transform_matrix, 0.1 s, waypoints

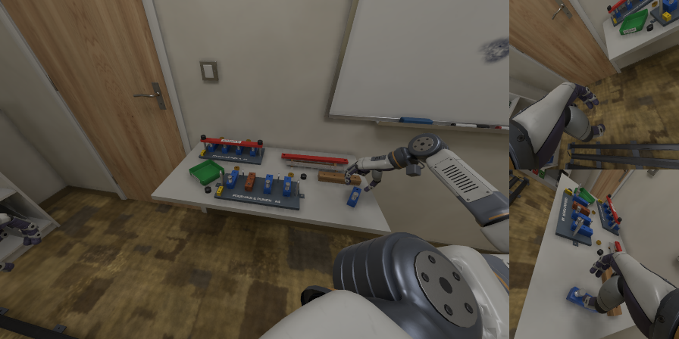R 226 -661 87, 6 2 -100, 98 21 6, 47, tips 15 16 124, 24 78 125, 6 78 125, -10 40 66, -22 39 60. L 590 202 157, 0 0 -100, -84 54 0, 41, tips 15 -19 124, 24 -75 125, 7 -75 126, -10 -40 66, -21 -39 60. Base. Head -41 37. Camera 115 -57 527, 60 -52 -61, -66 -75 0
right matrix: -0.212 0.976 0.059 0.226 0.977 0.211 0.015 -0.661 0.003 0.060 -0.998 0.087; gripper: 0.047; thumb: 0.015 0.016 0.124; index: 0.024 0.078 0.125; middle: 0.006 0.078 0.125; ring: -0.010 0.040 0.066; little: -0.022 0.039 0.060
left matrix: -0.541 -0.841 0.004 0.590 -0.841 0.541 0.000 0.202 -0.002 -0.004 -1.000 0.157; gripper: 0.041; thumb: 0.015 -0.019 0.124; index: 0.024 -0.075 0.125; middle: 0.007 -0.075 0.126; ring: -0.010 -0.040 0.066; little: -0.021 -0.039 0.060
base: 0.000 0.000 0.000
head: -0.715 0.654

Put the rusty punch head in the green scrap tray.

right matrix: -0.299 0.953 0.048 0.300 0.954 0.298 0.016 -0.606 0.001 0.050 -0.999 0.097; little: -0.021 0.039 0.060
left matrix: -0.535 -0.845 -0.001 0.591 -0.845 0.535 0.003 0.202 -0.002 0.003 -1.000 0.156; index: 0.024 -0.074 0.125
head: -0.713 0.655
